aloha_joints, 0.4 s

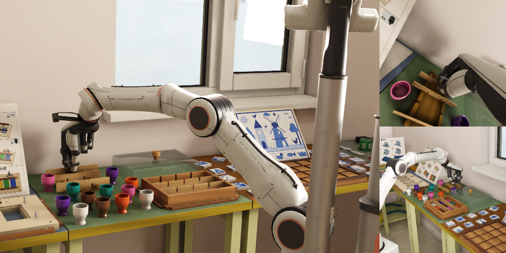R joints -5 45 53 -37 55 20, 894 31 826, 5 -2 -100, 94 -34 6, 0, tips 22 58 176, 34 77 178, 9 77 178, -14 57 91, -30 55 82. Torso joints 281. Base. Camera -564 1143 1382, 64 -74 -22, -75 -66 4
[-0.088, 0.780, 0.919, -0.639, 0.961, 0.356, 0.00, 0.022, 0.058, 0.176, 0.034, 0.077, 0.178, 0.009, 0.077, 0.178, -0.014, 0.057, 0.091, -0.030, 0.055, 0.082, 0.281, 0.000, 0.000, 0.000]

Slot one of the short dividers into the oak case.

[-0.121, 0.694, 0.948, -0.845, 1.161, 0.557, 0.00, 0.025, 0.088, 0.163, 0.030, 0.060, 0.171, 0.008, 0.062, 0.171, -0.014, 0.058, 0.084, -0.030, 0.057, 0.076, 0.281, 0.000, 0.000, 0.000]
